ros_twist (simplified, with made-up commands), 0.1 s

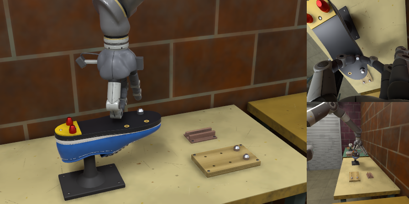R 664 221 176, 0 0 -100, 67 -74 0, 9, tips 0 -18 158, 30 112 168, 0 15 160, -30 110 169. Base. Camera -113 767 626, 70 -59 -41, -65 -76 -1

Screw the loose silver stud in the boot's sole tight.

twist: {linear: {x: -0.005, y: -0.002, z: 0.000}, angular: {x: 0.01, y: 0.00, z: -2.09}}
gripper: {position: 0.000}
thumb: {thumb_x: 0.000, thumb_y: 0.000, thumb_z: 0.000}
index: {index_x: 0.000, index_y: 0.000, index_z: 0.000}
middle: {middle_x: 0.000, middle_y: 0.000, middle_z: 0.000}
ring: {ring_x: 0.000, ring_y: -0.007, ring_z: 0.010}
cmd_vel: {linear: {x: 0.000, y: 0.000}, angular: {z: 0.00}}
